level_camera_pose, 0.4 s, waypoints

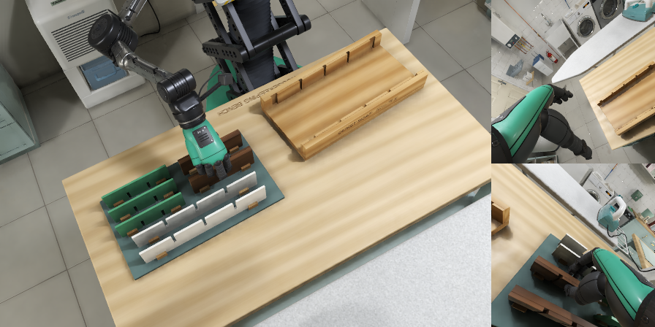R -147 982 570, 2 100 0, 48 -1 -88, 11, tips 15 33 124, 24 58 126, 6 58 125, -10 40 65, -21 39 59. L 273 653 953, 0 100 0, -50 0 87, 96, tips 15 12 123, 21 -106 124, 4 -106 125, -13 -107 122, -28 -104 102. Camera 1038, -8 86 50, 100 9 0
R463745392502600500548499412011t500500500i500500500m500500500r500500500l500500500 L568663488500600500450500587096t500500500i500500500m500500500r500500500l500500500

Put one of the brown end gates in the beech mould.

R463735393501600500548500412000t501513497i499493498m500494498r500500496l501501496
